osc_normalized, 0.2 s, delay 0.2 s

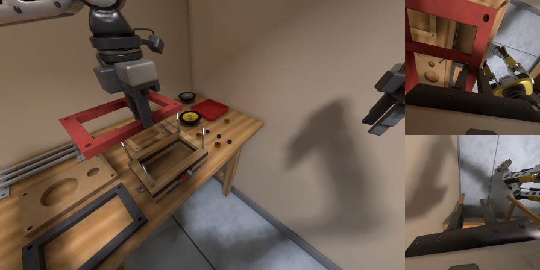R 392 -414 1113, 0 1 -100, -88 47 0, 37. L 380 130 1135, -1 0 -100, -64 -77 0, 22. Base. Head 0 40. Camera 128 -1 1304, 76 0 -65, 0 -100 0

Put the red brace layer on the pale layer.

[-0.001, -0.006, 0.004, 0.000, 0.000, 0.000, 0.34, -0.003, -0.006, -0.005, 0.000, 0.000, 0.000, 1.00, -0.006, 0.000, -0.067, 0.000, 0.000]
